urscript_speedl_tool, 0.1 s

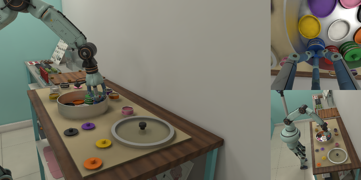R -183 373 1012, 14 98 10, -15 -8 99, 10, tips 0 -12 146, 11 7 146, -12 7 146. Base. Camera 444, 0 30 95, 100 -1 0

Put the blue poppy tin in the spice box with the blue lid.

speedl(in_tool([0.000, -0.003, -0.010, 0.00, 0.00, 0.00]), a=5)
rq_move(255)
set_thumb([0.000, -0.061, 0.040])
set_index([0.075, 0.054, 0.060])
set_middle([-0.069, 0.040, 0.050])
set_base([0.000, 0.000, 0.00])
